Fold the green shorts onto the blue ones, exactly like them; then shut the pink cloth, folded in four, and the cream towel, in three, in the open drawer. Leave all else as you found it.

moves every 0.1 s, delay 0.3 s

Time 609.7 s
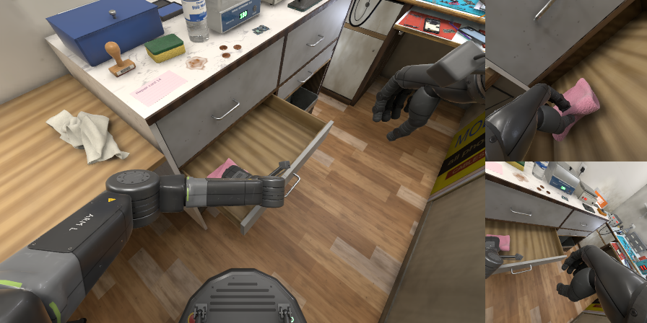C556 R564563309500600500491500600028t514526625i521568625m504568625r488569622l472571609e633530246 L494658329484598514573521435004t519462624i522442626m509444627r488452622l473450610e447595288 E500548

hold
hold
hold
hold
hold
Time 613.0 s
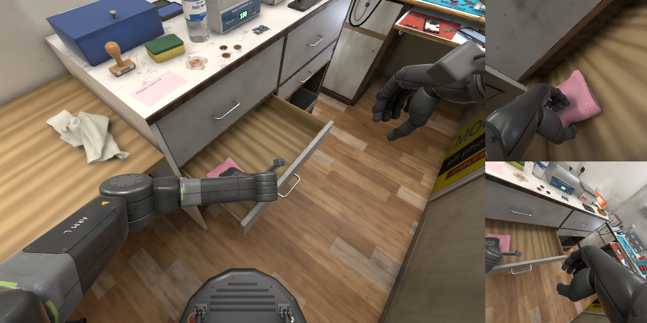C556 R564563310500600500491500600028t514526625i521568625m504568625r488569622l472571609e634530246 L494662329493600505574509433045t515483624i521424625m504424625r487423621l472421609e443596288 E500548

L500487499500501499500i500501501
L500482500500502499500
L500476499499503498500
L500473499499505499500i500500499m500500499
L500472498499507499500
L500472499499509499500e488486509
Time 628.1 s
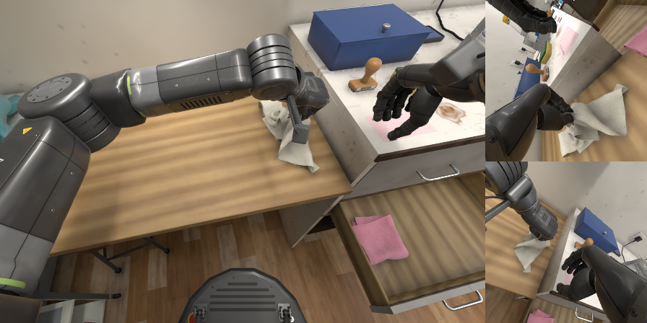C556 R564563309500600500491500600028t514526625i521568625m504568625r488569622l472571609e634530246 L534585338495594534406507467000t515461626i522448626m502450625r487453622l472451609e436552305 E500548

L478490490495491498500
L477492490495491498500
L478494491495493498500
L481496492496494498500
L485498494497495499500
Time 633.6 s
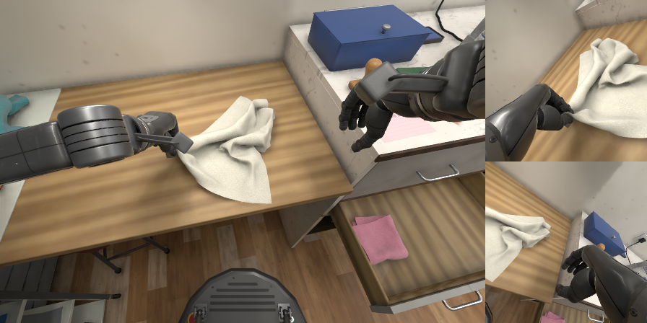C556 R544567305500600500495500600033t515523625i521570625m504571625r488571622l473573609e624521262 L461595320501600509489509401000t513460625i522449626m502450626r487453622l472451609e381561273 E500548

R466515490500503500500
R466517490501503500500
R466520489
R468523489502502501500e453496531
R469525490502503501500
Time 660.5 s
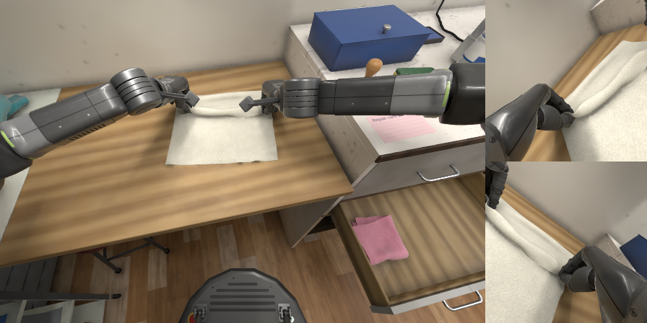C556 R519604362495597523484476596000t516546623i522551626m502550626r488547621l472549609e595538295 L460604366504597524483524404000t513460625i522448626m502450626r487453622l472451609e391563282 E500548

R500499500
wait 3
L501498500499500500500
R500498499498500499500 L501497500497500501500
R500497500496500499500 L500496500494500501500
R500495500493500499500 L500495500491500502500
R501494500491499498500 L499494501488500502500
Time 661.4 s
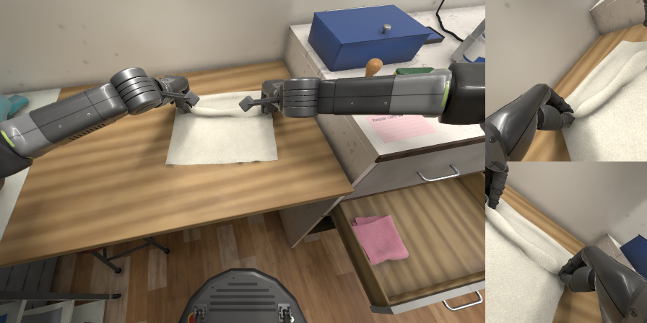C556 R519604362496597522484478596000t516546623i522551626m502550626r488547621l472549609e594538295 L460603366504598521483522404000t513460625i522448626m502450626r487453622l472451609e391563282 E500548

R501493500489499498500 L500493502485500503500
R501493501489500498500 L500492502484500503500
R500493501488500498500 L501492501484500503500
R500493500488500497500 L501492501484500503500
R500493500488500497500 L501493501484500503500
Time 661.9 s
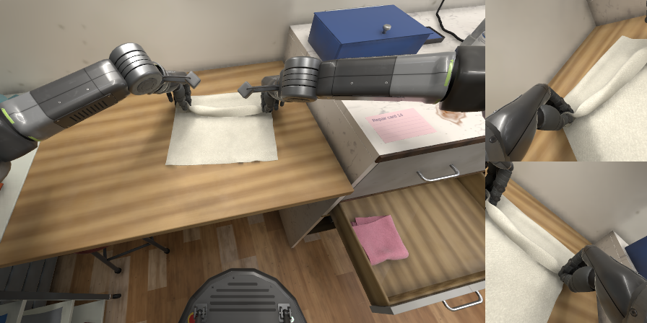C556 R519602362499600506483494598000t516546623i522551626m502550626r488547621l472549609e591534296 L459601366500600500483499401000t513460625i522449626m502450626r487453622l472451609e396558288 E500548

R499494500490500498500 L501493501486501502500
R500495500492500499500 L500495500488501502500
R500496499494499499500 L500495500491500502500
R500497499496499499500 L500497499494500502500
hold
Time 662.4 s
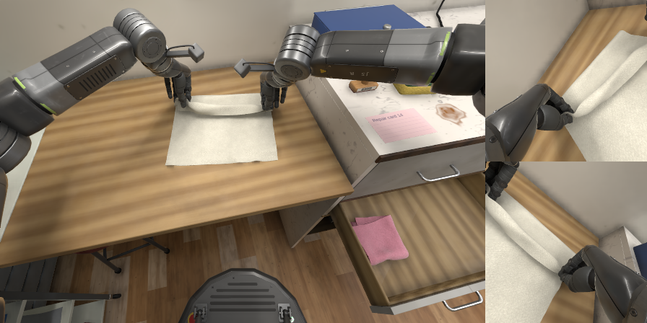C556 R519599361502599489483511598000t516546623i522551626m502550626r488547621l472549609e587531297 L459599366496597476483476405000t513460625i522449626m502450626r487453622l472451609e405554294 E500548

L500498499
hold
hold
hold
hold
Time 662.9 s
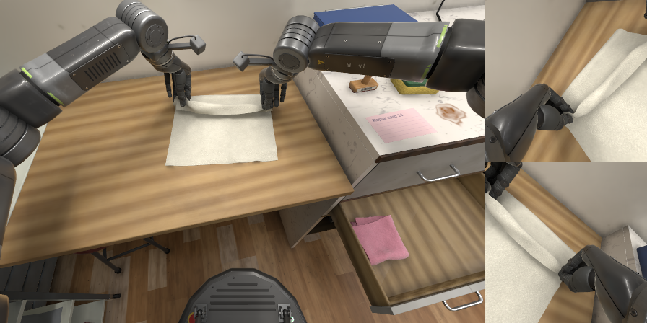C556 R519599361503599487482513597000t516546623i522551626m502550626r488547621l472549609e586531298 L459598366495596473483472405000t513460625i522449626m502450626r487453622l472451609e407553295 E500548

R501500499 L500500499
R501501498500501500500 L500502499
R501503498 L500504499501499499500
R501504498 L500505499
R500506498 L500506498503499499500e496502498
R500507499501500501500 L500507499504500500500e495502497
R500507500502500501500 L499507500505500500500
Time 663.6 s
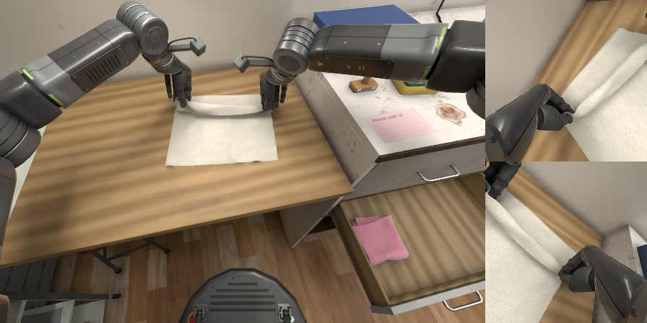C556 R519600361503599487483514598000t516546623i522551626m502550626r488547621l472549609e586531298 L459600366496596474483473405000t513460625i522449626m502450626r487453622l472451609e407554295 E500548

R501506501503500501500 L500506502504500499500
R501504502503501500500 L500505503504500499500
R501504502503501500500 L500503504504500499500
R500502502 L500501503
R501502501 L500500502502500500500
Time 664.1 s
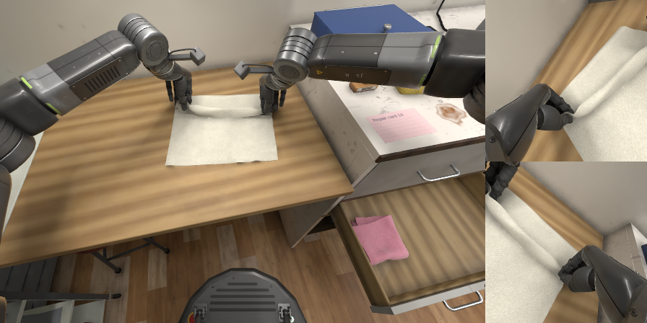C556 R519603362502599490483510598000t516546623i522551626m502550626r488547621l472549609e586533298 L459603367497598481483480403000t513460625i522449626m502450626r487453622l472451609e405555293 E500548

hold
hold
hold
hold
R500499499501500500500 L500499499501500500500
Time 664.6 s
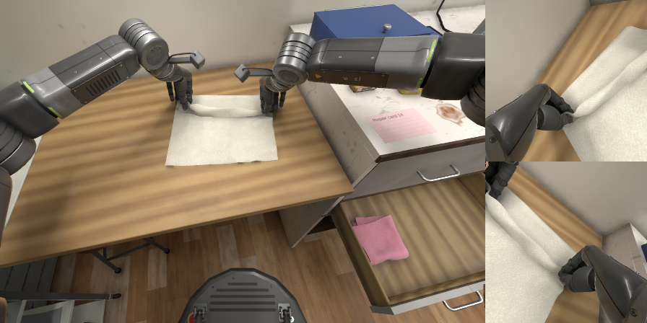C556 R519604363502600491484509598000t516546623i522551626m502550626r488547621l472549609e586534298 L459604368497598483483483403000t513460625i522449626m502450626r487453622l472451609e404556293 E500548

R500501499503500501500 L500501498505500499500
R500502498505500501500 L500503497509500498500
R501503498506500501500 L500504496512500498500
R500502498506500501500 L500504496512500498500
R501502498504500501500 L500502497508500499500
L500500499504500499500
hold
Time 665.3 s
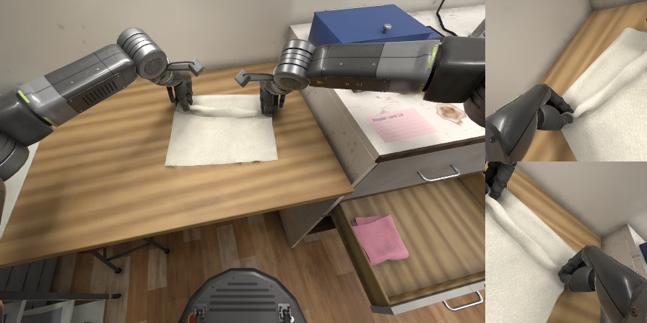C556 R519605363501600497483503599000t516546623i522551626m502550626r488547621l472549609e588535298 L459605368499600495483495402000t513460625i522449626m502450626r487453622l472451609e399559289 E500548

L500500500
R500500499
L500500499
hold
hold
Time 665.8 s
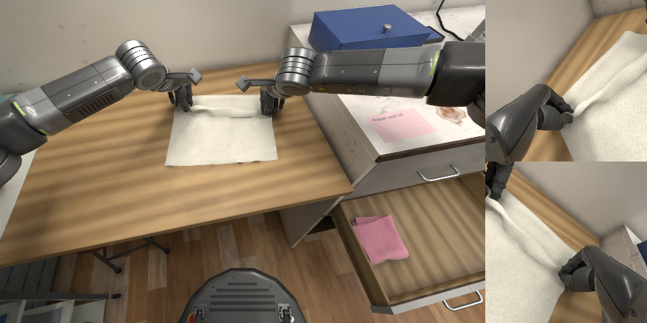C556 R519606363500600500483500599000t516546623i522551626m502550626r488547621l472549609e588535298 L459606368501600500483500402000t513460625i522449626m502450626r487453622l472451609e398559288 E500548

Rt505533480i496477488m503488493r500502501l500502500 L500500498t507458475i497524488m503510494r500498500l499497500
R501500498t502512493i498495497m501501497r499510501l499509501 L500500497t504482491i499505497m502496498r500491500l498488502
R501500497t500486501i499514501m501516500r498521502l499520501 L500500496t502512499i499483500m501483500r498472502l499476501
R501500496t500475502i500517500m502519500r500518500l500521500 L500499495t502525500i500475500m500479500r499473500l501475500
R501500496t499472502i499518500m502518500r501509499l501513499 L500499495t502529500i499475498m501483499r501481499l501485499
R501500496t500485501i499517498m503514499r501507499l502507499 L500498495t500517500i500487499m500487500l502492499
R502500496t500496500i499513498m502509499l501503499 L500498495t500504500m500494500l501496499
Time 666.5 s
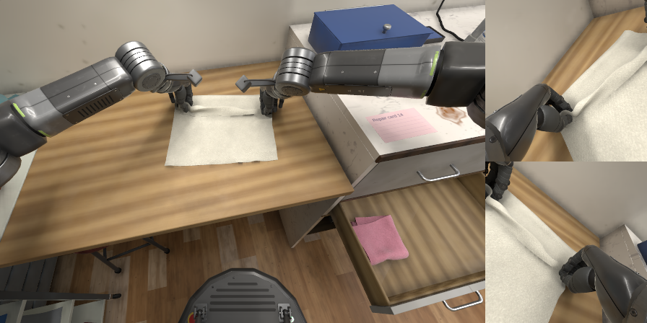C556 R519606362500600500483500599001t516542622i521557626m502559625r486562623l471563611e589535297 L459606368501600500483500401008t515462623i521441626m504439625r486435623l470434611e397560288 E500548

Ri499509498 L500498495r500499500
R501499496t500505500i500506500m500504500r500501500l500499500 L500499495i500501500
R501499496t500511498i500497501m499498500r500499500l500499500 L500499496
R501499496t501521495i500489500m499493499 L499499496
R501500496t503529490i500483498m500489498 L499499495
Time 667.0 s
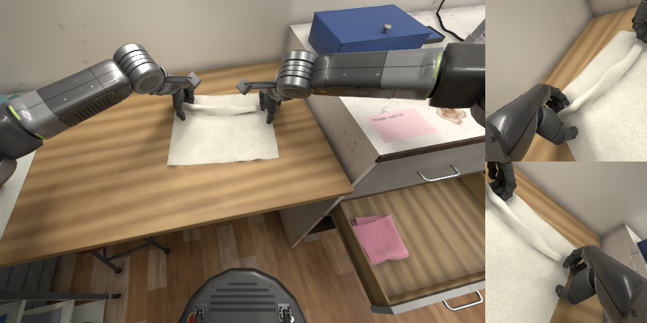C556 R519606361500600500483500599040t515523624i521577623m505578625r487572622l473573609e589535297 L459606365500600500483500402047t515484625i521422625m504423625r488422622l472421609e396560287 E500548

R501500496i500486498 L500500495
R501501496t501508497i500493499m500495500r500497500l500498500 L500500495
R501501496t499496503i500499501r500496500l500496500 L500501495
R500501496t499492504i500501501m500499501r500496500l500496500 L500501495
Rt499491505i500502501r500496500l500496500 L500501496
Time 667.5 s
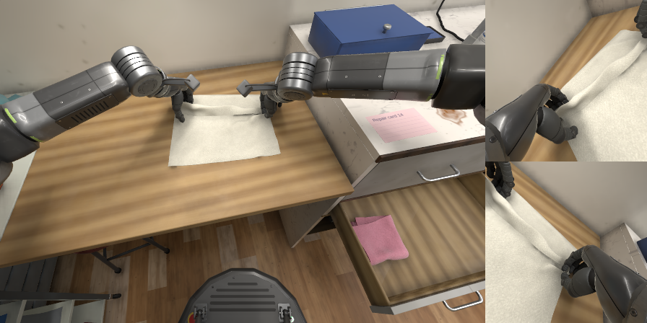C556 R520607359500600500483500599002t517550617i521564623m504569623r487571622l473572609e590535297 L458606364501600500483500402046t515484625i521423625m504423625r487422622l472421609e395560286 E500548

R500501498t499492504i500503501l500497500
Rt499494502i500503501m500500501r500498500
Rt499483502i500508501m500503501r500507500l500506500
Rt500484502i500510502m500504502l500508500
Ri500511502m500504501
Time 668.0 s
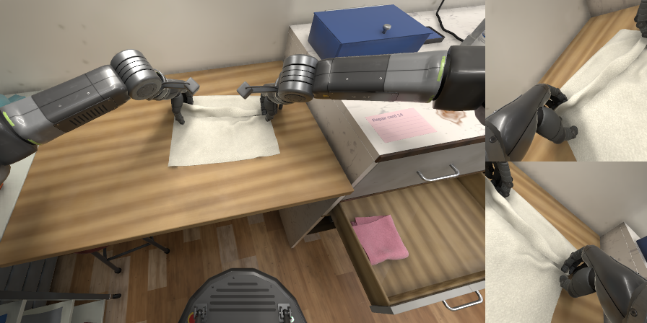C556 R520607359500600500484500599012t515538623i521564624m504568624r487564622l472566609e591535297 L458607363501600500483501402046t515484625i521423625m504423625r487422622l472421609e394560286 E500548

R501502499i500509501m500504501
Rt500498500i500508501
Lt499500499
hold
Rm500500501
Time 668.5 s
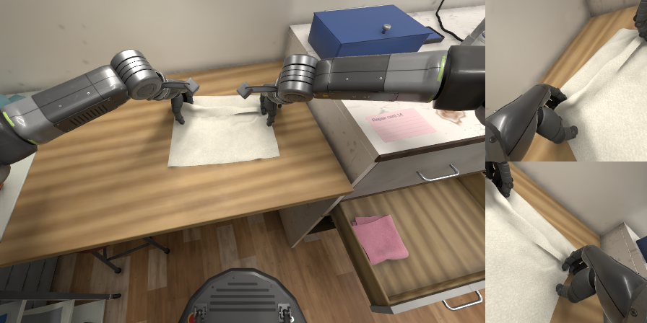C556 R520607359500600500483500599034t515523625i521572625m504573625r487572622l472574609e591535297 L458607363501600500483501402046t515484625i521423625m504423625r487422622l472421609e394560286 E500548

Ri500504501
R501501499m500499500 L500500499t500500501i500500501
R501499499i501503501m500499500 L500498499498500501500
R501496499497499499500i501503500m500498500 L500494499497500501500
R500490498495499499500 L501488499496500501500i500501500
R500484498494499499500i500501500 L501483499495500501500
R500481497495500499500i500498500 L501480499494500501500
R500482498495500499500i499497500 L500482499494500501500
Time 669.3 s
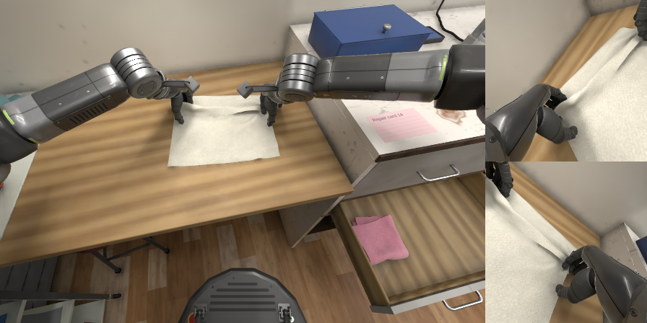C556 R520606358500600498483502599036t515522624i522574626m504573626r487572622l472574609e590534297 L458606362500600498483498402046t515484625i521422626m504423625r487422622l472421609e395559286 E500548

R500487498496500499500i499497500 L501486499496500501500
R500491499497500500500 L501491499498500501500
L501495499
hold
hold
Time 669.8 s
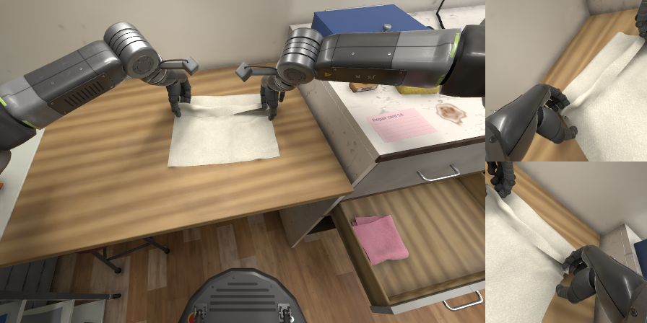C556 R520599357502599490483510598034t515522624i521572626m504571626r487572622l472574609e589530296 L458598362498599490483490402046t515484625i521423626m504423625r487422622l472421609e397555289 E500548

hold
L500499500499500500500
L500499502499499500500
R500499499499500499500 L501499504498499500500
R500499499498501499500 L501499506498499501500
R499499499 L501500507497499501500
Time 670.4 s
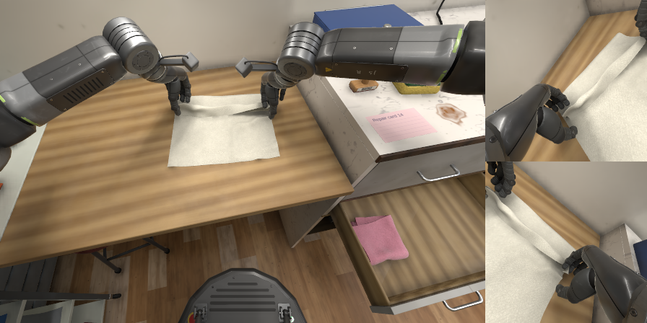C556 R520598357502599489483511598034t515522624i521572626m504571626r487572622l472574609e589530296 L458598362498599489483489402046t515484625i521423626m504423625r487422622l472421609e398555289 E500548

R499499499498502500500 L501501507497498501500
R499499499497502500500 L501502506496497500500
L501502505496498500500
R500499499498501499500 L501502504496498500500
R500500498498501499500 L501503503496498501500
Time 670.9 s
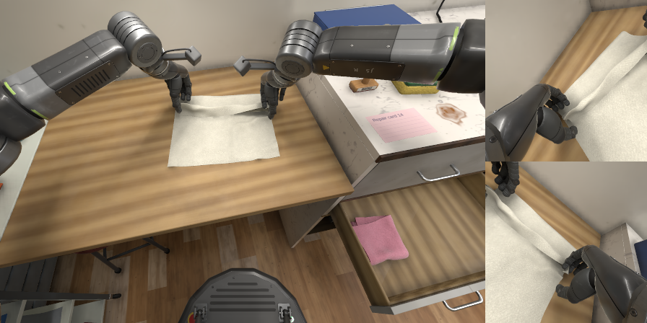C556 R519598357502599486485514598034t515522624i521572626m504571626r487572622l472574609e588530297 L458599365498599484486484402046t515484625i521423626m504423625r487422622l472421609e402555292 E500548

R501500497 L501503501496498501500
R501501497 L500504500496498501500
R501502497 L500505498
R501503496 L500507496
R501503496 L500508493
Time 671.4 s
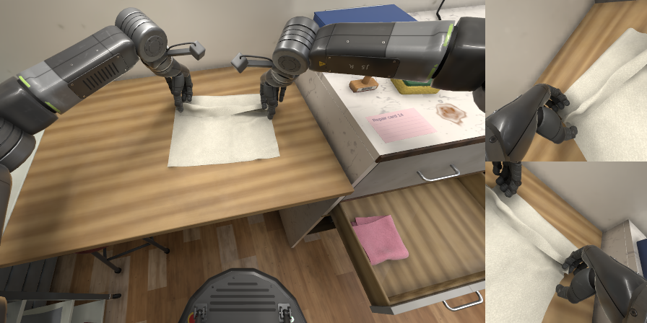C556 R519599356503598483486517598034t515522624i521572626m504571626r487572622l472574609e587530297 L459601367497597477489477403046t515484625i521423626m504423625r487422622l472421609e406555294 E500548

R501502496 L500505491
R500502496 L501502490
R501502496 L500500489
R501502496 L500500488
R501501496 L500500488
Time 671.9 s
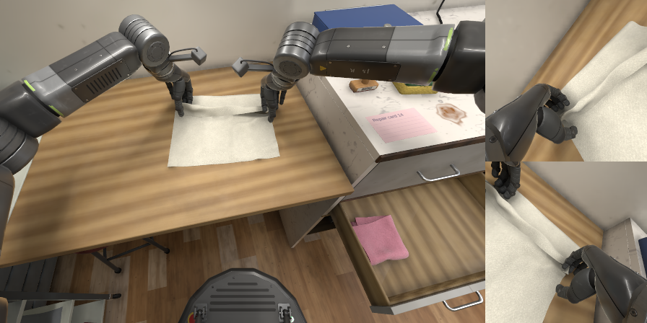C556 R520600355503599483486517598034t515522624i521572626m504571626r487572622l472574609e587531297 L459604364497597476490476404046t515484625i521423626m504423625r487422622l472421609e404556293 E500548

R500501496 L500499487
R501501496 L499498488e493497496
R501502495 L500498488
R501502495 L500499488
R501502496 L500499488
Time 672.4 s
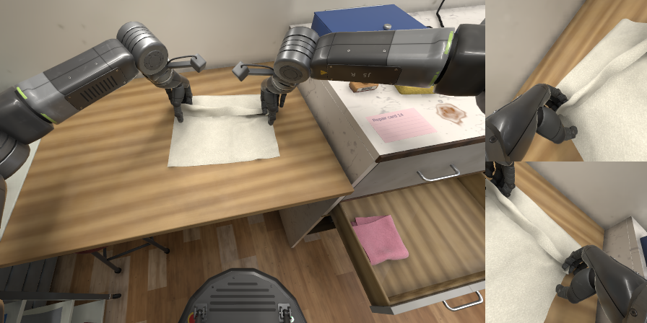C556 R520602354503599483486517598034t515522624i521572626m504571626r487572622l472574609e588531297 L458604359497597476490476403046t515484625i521423626m504423625r487422622l472421609e400557291 E500548

R501501496 L500499488
R501501496 L500498488
R501501495 L500499488
R501501496 L500499490
R501500496 L501499491
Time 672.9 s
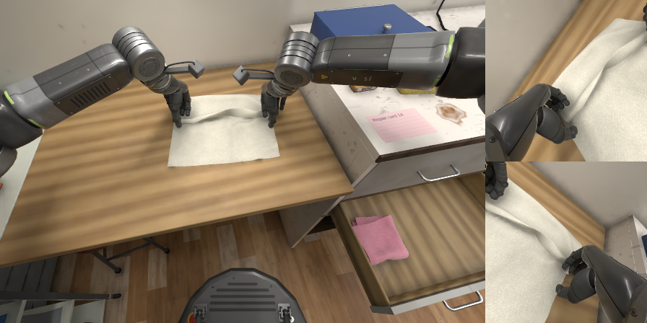C556 R520603352503599483486517598034t515522624i521572626m504571626r487572622l472574609e589531297 L458604354497597476490476403046t515484625i521423626m504423625r487422622l472421609e397556289 E500548

L500499494
R500499498 L500499495
hold
hold
hold
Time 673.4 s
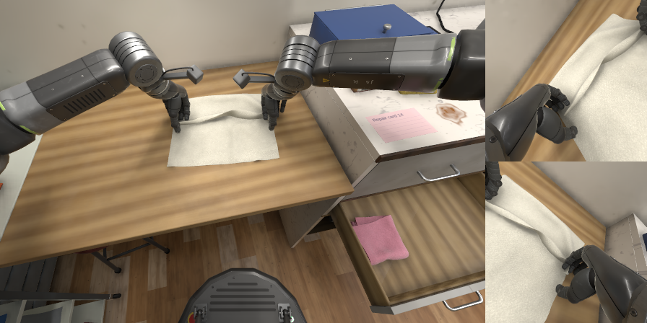C556 R520603351503599483486517598034t515522624i521572626m504571626r487572622l472574609e590531296 L458604350497597476490476403046t515484625i521423626m504423625r487422622l472421609e396557287 E500548

Lt500497500i500504500m500503500r500503500l500502500
R501499499 L501499499501500500500t500495500i500506500m500505500r500505500l500508500
L501499500503500500500t500494500i500506500m500505500r500505500l500505500
L501500500505500499500t500495500i500506500m500505500r500505500l500504500
L501500500507500499500t500495500m500505500r500505500l500504500
L501501499508500499500t501496499i500503499m500501500r500507500l500507500
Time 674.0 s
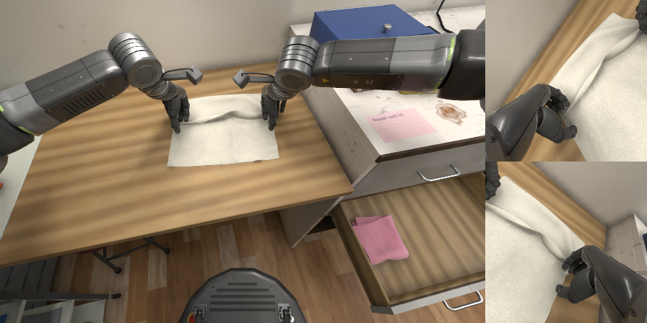C556 R520603351503599483486517598034t515522624i521572626m504571626r487572622l472574609e589531296 L458604350498597477490476403038t515480625i521428626m504426625r487426622l472425609e395557287 E500548

L501501500509500499500t501486497i500508498m500503499r500507500l500507500
L501501500509499499500t500497500i500503500m500501500r500503500l500502500
L501500500509499499500t500493498i500504499m500503499r500503500l500503500
L501501499509500500500t500506501i500496501m500501501r500497500l500497500
L501501499508500500500t500505501
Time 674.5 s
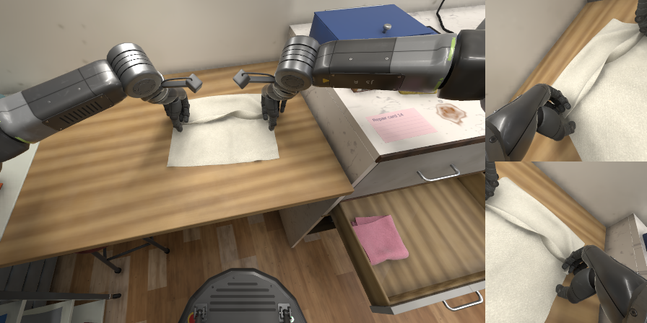C556 R520603351503599483486517598034t515522624i521572626m504571626r487572622l472574609e590531296 L458605351499599489490488401020t516469623i521436625m504432625r487435622l472433609e392559284 E500548

L502500500507500499500l500496500
hold
L501500500503500500500
L500499499
hold
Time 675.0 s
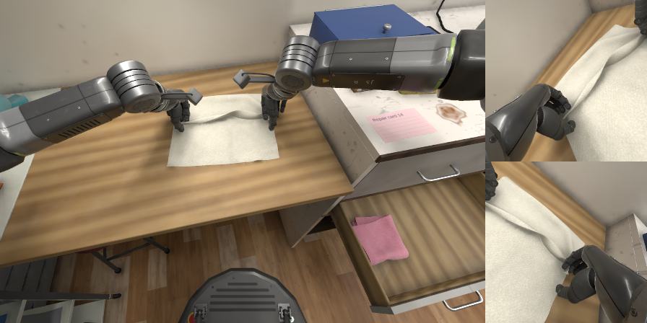C556 R520603351503599483486517598034t515522624i521572626m504571626r487572622l472574609e590531297 L459606352501600502490502401025t515473624i521433626m504433626r487433622l472430609e390561282 E500548

hold
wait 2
L500500500t500496500i500503500m500504500r500503500l500503500
L501501501t500494500i500506500m500506500r500505500l500505500
L501501502t500494500m500506500r500505500l500505500
L501500502t500495500i500506500m500506500r500505500l500506500
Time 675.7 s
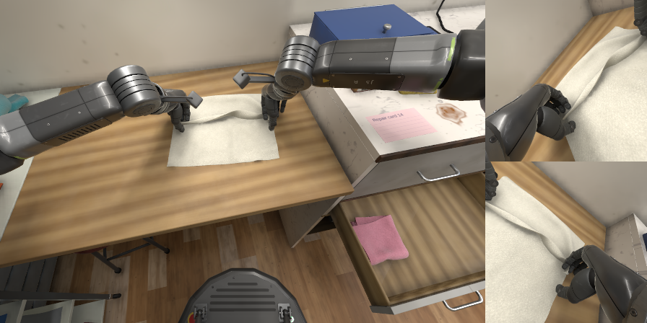C556 R520603351503599483486517598034t515522624i521572626m504571626r487572622l472574609e590531297 L459606352500600503490503401025t515473624i521433626m504433626r487433622l472430609e390561281 E500548

L501500502t500496500i500506500m500506500r500505500l500506500
Lt500496500i500506500m500506500r500505500l500506500
L501500501t500495500i500506500m500506500r500506500l500506500
L501500501t500495500i500506500m500506500r500506500l500506500
L501500502t500495500i500506500m500506500r500506500l501506500
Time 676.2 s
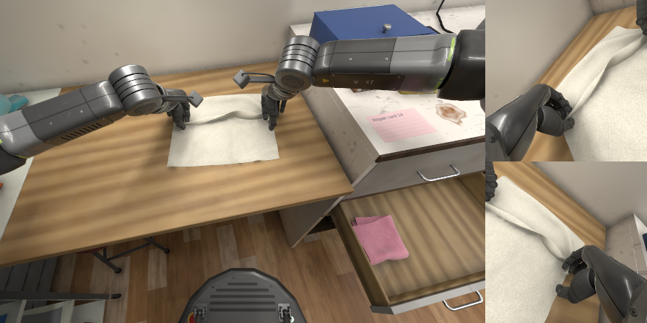C556 R520603351503599483486517598034t515522624i521572626m504571626r487572622l472574609e589531297 L459606353500600503490503401008t515465625i521442626m504443626r487441622l472439609e391561282 E500548

Lt500494499i500507498m500506499r500506500l501506500
Lt500491499m500505499r500506500l500505500
Lt501479493i499511496m500505497
Lt504462482i497519491m501509495
Lt507451470i496527486m502513492
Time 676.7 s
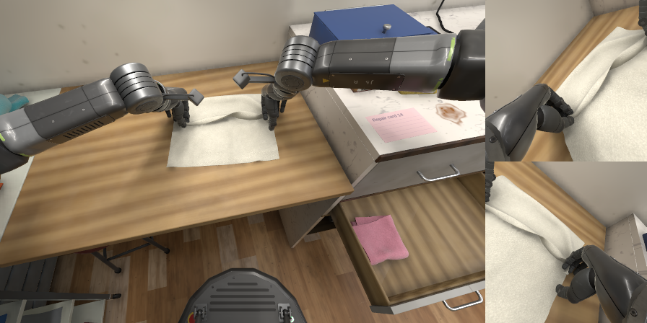C556 R520603351503599483486517598034t515522624i521572626m504571626r487572622l472574609e589531297 L459606354500600503490503401000t515464626i521450625m504451626r487450622l472448610e391561283 E500548

hold
L500500499
Li496528485m502511494e499497500
R500499499
hold
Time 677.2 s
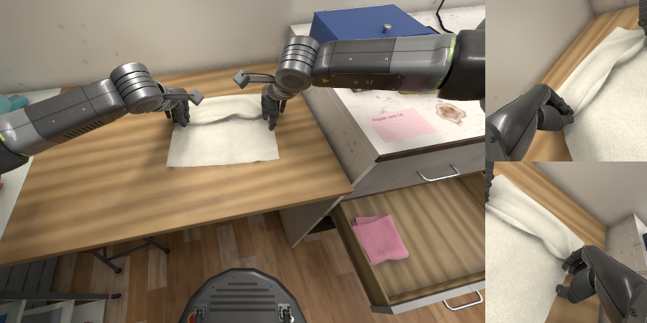C556 R520603351503599483486517598034t515522624i521572626m504571626r487572622l472574609e589531297 L459606354500600503490503401000t515461625i522449626m503454624r487453622l472451610e391561283 E500548

hold
hold
R500498499 L500499499499500500500
R500496500 L499498499498500500500
R501493500 L499495500496500500500
R501491501 L498491501494500501500t507453471
